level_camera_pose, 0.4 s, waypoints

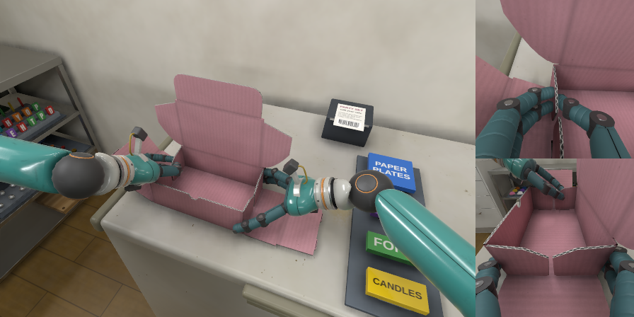R 29 456 371, -83 46 31, 34 -2 94, 126, tips 0 -79 143, 12 71 147, -12 68 148. L -154 441 459, 40 58 71, 89 -9 -44, 0, tips 0 8 145, 12 -7 145, -12 -7 146. Base. Camera 1269, 0 68 74, 100 0 0
R507614343417546531534498594126t500500500i500500500m500500500 L461610365540558571589491456000t500500500i500500500m500500500 B500500500

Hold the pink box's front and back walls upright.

R505614342420547538543500590125t500498500i500502500m500501500 L461612365540559570589491456000t500482490i500513495m500514493
